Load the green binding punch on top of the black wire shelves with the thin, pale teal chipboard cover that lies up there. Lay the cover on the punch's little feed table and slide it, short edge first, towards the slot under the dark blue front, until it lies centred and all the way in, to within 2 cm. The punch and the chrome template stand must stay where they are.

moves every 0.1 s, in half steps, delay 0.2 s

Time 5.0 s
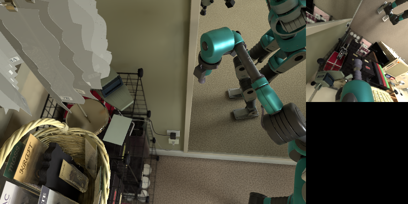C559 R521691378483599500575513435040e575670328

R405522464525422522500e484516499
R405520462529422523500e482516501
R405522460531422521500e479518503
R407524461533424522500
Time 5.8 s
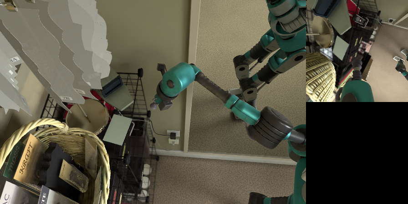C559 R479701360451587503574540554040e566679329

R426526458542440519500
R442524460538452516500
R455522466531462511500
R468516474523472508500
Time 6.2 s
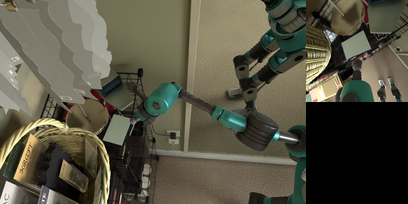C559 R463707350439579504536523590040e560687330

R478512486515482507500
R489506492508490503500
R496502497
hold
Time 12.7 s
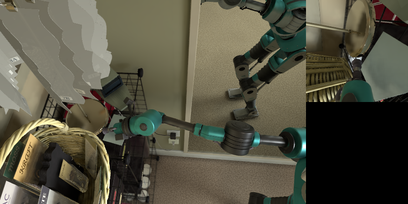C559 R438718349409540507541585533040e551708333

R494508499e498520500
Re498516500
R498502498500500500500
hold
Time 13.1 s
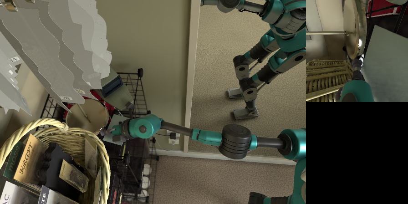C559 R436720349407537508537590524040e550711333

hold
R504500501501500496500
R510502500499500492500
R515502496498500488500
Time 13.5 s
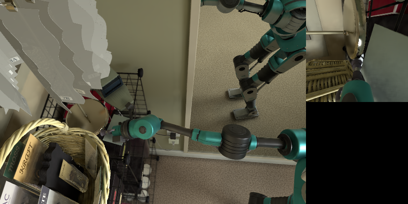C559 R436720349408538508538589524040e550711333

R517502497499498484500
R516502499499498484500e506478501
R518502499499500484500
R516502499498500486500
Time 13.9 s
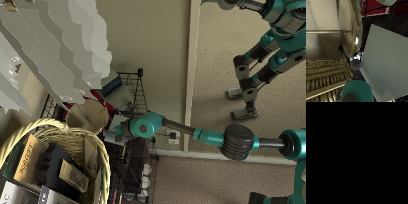C559 R440720348412547507548585523040e551707331

R517502497500500486500
R514502498500500490500
R510500500499500492500e504490503
Re503494509
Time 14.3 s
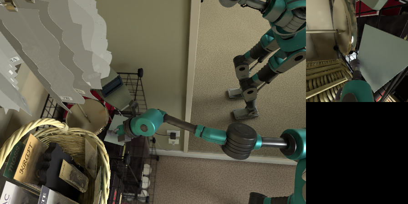C559 R443720348417556507556580523040e552704330

hold
hold
hold
hold
R504502499501500496500
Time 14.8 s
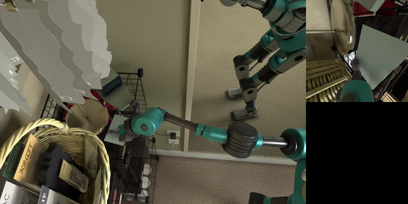C559 R444720348419558506557579523040e552703331

R509504495499500492500
R511504492498500489500
R515504492498500488500
R517504493498500486500
R517504493498500486500
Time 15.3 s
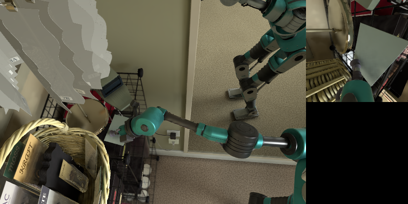C559 R446721347422563506562575522040e553702331

R515502494500500488500e504490503
R513502494500500490500e504490503
Re502496500
hold
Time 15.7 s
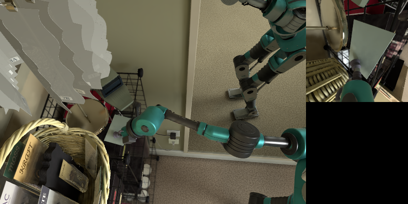C559 R450721345429570506569569522040e553700331

R500502500
hold
hold
R497494506502500502500
R492488515505498507500
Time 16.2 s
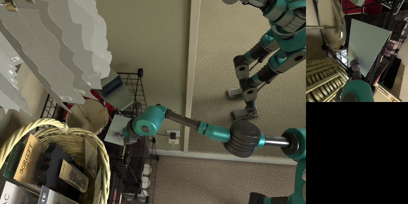C559 R450721345430571506570568522040e553700331

R483486532512494514500
R475490544517492519500
R472494550519494523500
R472498550520494524500
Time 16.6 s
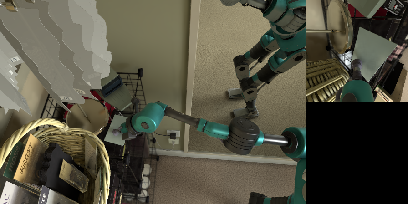C559 R447719351423564508563572530040e553702335

R477502541517496519500
R483506530512498512500
R489508516507498507500
R495508507
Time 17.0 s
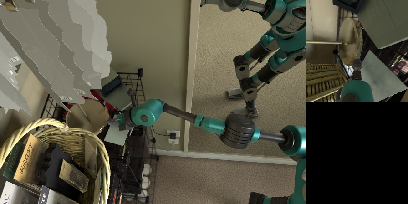C559 R442719360415551513552575541040e552706340

hold
R500504498
R502504498500500498500
R507502497501500494500
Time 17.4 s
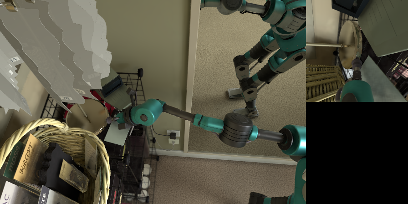C559 R441720361414550513550576542040e551707341

R509500495499500492500
R511500496497500491500
R515500496498500489500
R515500494498500488500
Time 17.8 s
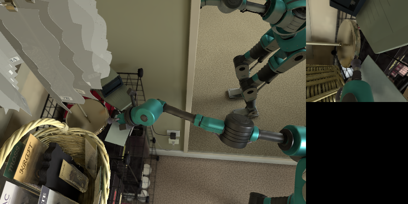C559 R443720360417554513554573542040e552705340

R515500494498500489500
R515502494500500490500
R513502494500500490500
R509502497499500494500
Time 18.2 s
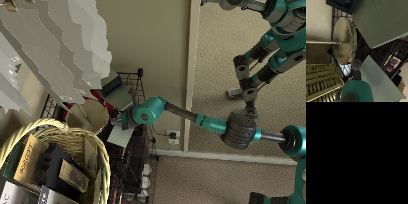C559 R446720359422561512560569541040e553702337

R504502501
hold
R500500498
hold
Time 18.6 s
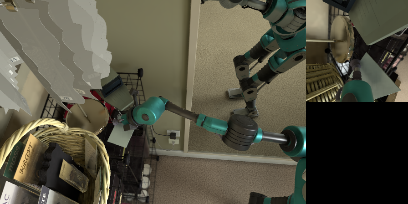C559 R448721359423563512562567541040e553701336

hold
R497494495502498500500
R493490491504496503500
R484490483507492507500
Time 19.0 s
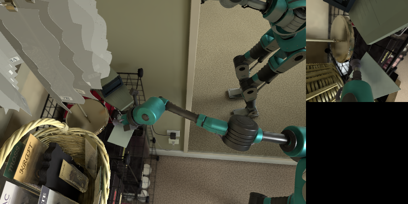C559 R447720358423563512562567542040e553702337

R476492472512486512500
R476500472512486514500
R480504474510488512500
R488508484507494507500
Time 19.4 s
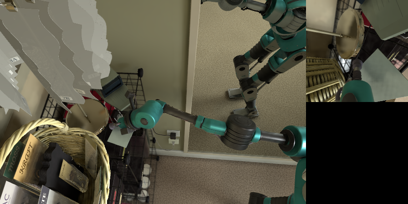C559 R443719353418556509552568551040e552704337

R495510495504498503500
hold
R500502500
R502502498498500498500
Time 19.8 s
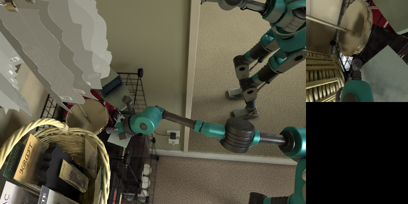C559 R442720351416553509549568555040e552705336

R507502497499500496500
R511502498499500492500
R513500496500500490500
R512500498499500492500
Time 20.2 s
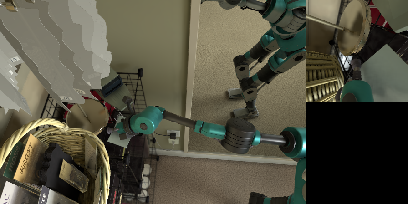C559 R443721350418556508551566555040e552704335

R511500496499500492500
R509496495501498496500
R506492499505496497500
R515488492516488488500
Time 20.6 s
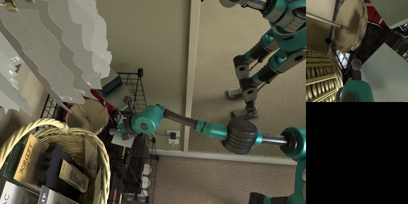C559 R445720350421561508554564555040e553702333

R526490490528476480500
R535492483537464472500
R542496480540456466500
R543500483538456468500
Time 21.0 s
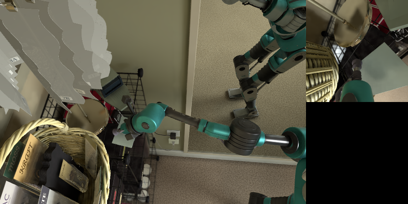C559 R450718347429570507550543575040e554698332

R539504484531460471500
R529506486524468480500
R517506493516478488500
R511504496e505490497
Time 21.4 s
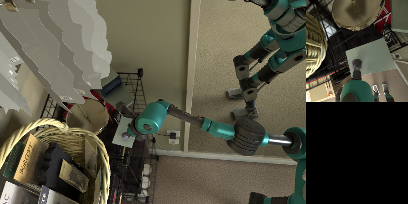C559 R459719344442581507530514594040e556695330

R504502501500498498500e503496507
hold
R498498500500500500500
hold
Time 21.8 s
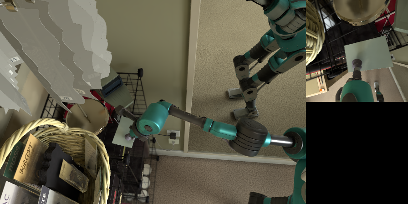C559 R460719343444583506526510596040e556694329

hold
R506504503e507486495
R510510502e513474492
R509512497e509482493
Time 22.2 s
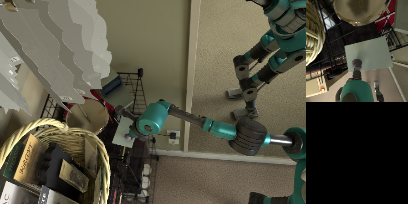C559 R460719344444583507526510596040e557693329

R502512498500500500460e503496496
R498510500
R498506500
R496510499
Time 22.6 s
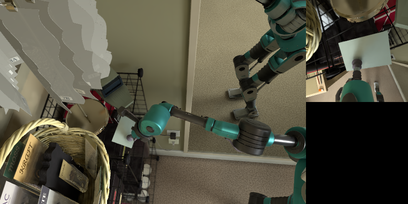C559 R461722344444583507526510596040e558691328

R494510501
hold
hold
hold
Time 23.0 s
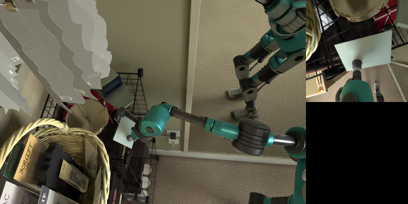C559 R461723343444582507526510596000e558692329

R496506501
R498500500
R500492500
R502480500
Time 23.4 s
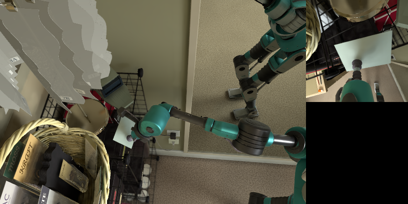C559 R461723343444583506526510596000e558691329

R500472500
R496470501
R493476503
hold
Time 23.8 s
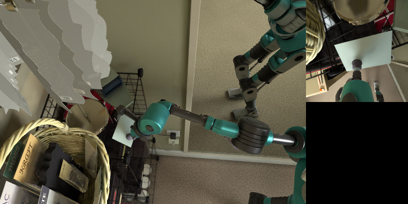C559 R460717344444583507526510596000e557692332

R500496500
hold
hold
R505498517508488499500
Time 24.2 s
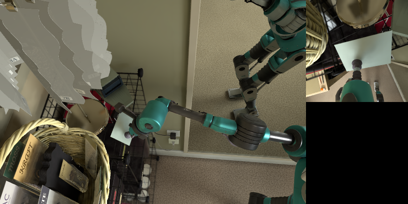C559 R460716344444583507526510596000e556693334

R511494534518476499500e511480494
R516492553524466500500e512476498
R516492565531458499500e513480508
R516494574535454498500e508488513
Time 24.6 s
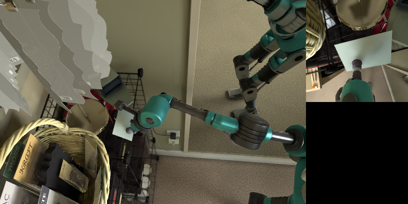C559 R462714351443582507510498599000e558690333

R514496575536454500500e505490517
R510502575536454500500e502498527
R509504572535454498500e498506534
R503510567533458497500e493516533
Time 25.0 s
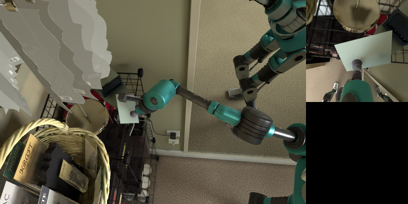C559 R465714367441580509475472593000e559688338

R497516556529464499500e493520533
R492520537518476499500
R488518522508490499500
R490516511
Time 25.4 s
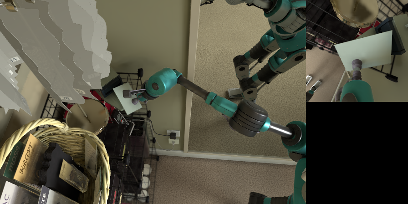C559 R465717379440579509453455576000e558692345

R491510503
R496504499
R498504500500498500530
hold
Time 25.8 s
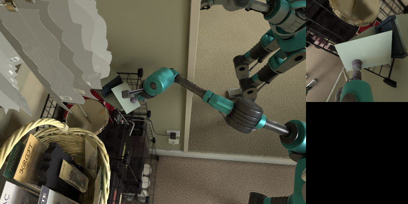C559 R463719381440579509452454575000e557695349

R498502500500500500500
hold
hold
hold
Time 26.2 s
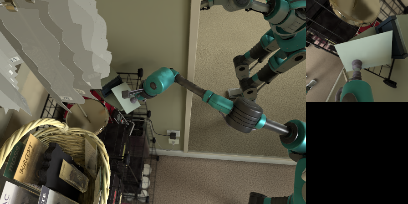C559 R463719381439579509451454574040e557695349

R500502500
hold
R502500500
R502496500
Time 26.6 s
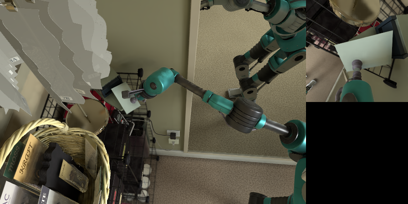C559 R463719381440579509451454574040e557695349

R502494500
R502492502
R502492500
R502492500
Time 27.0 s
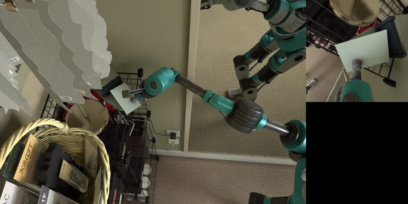C559 R464718381440579509451454574040e557694348

R502490498
hold
R500498500
hold
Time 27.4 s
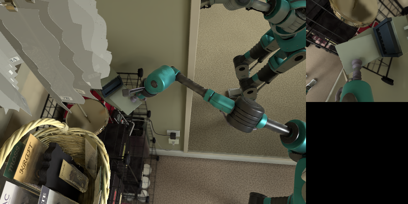C559 R464716381439579509451454574040e558694348

hold
R503498492512508502500
R508496485524518504500e505474408
R514494474533524507500e508474390
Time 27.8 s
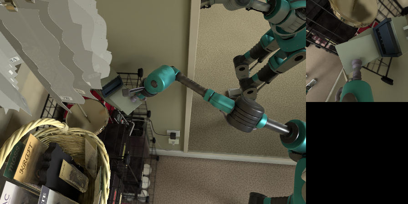C559 R464716380439578513453451574040e558692345

R518498475537528508500e522464414
R518508477538528506500e528462452
R514510478534524505500e522472477
R505514485522516504500e507490493
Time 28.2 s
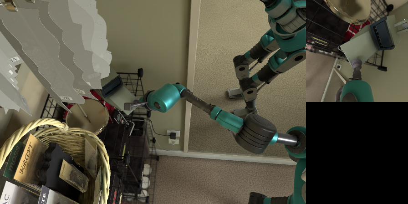C559 R468716375441567545471431566040e562685327

R496514497512508502500e498506498
R493512505508504501500e491512503
R489504506506502503500e491512507
R487498508506504503500e489516508
